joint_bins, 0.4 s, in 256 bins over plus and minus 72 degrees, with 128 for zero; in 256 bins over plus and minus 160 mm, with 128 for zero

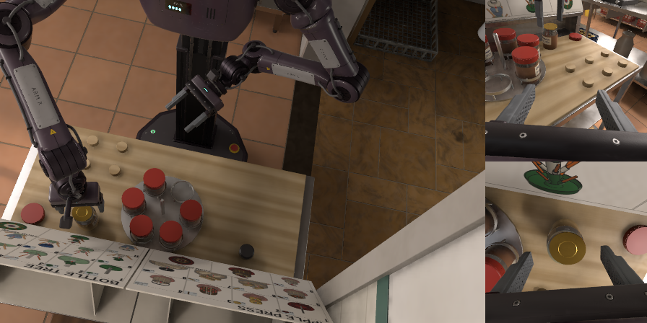R joints 88 27 -113 70 -67 6 120, 565 -189 993, 0 -1 -100, 25 -97 1, 88. L joints 20 45 -119 122 65 -12 -165, 251 -3 1010, 71 -61 -34, -65 -76 0, 79. Torso joints 904. Base. Camera 948 137 2227, -44 4 -90, -16 98 13

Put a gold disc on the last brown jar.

126 126 124 125 133 129 110 165 128 128 128 128 128 128 128 183 128 128 128 128
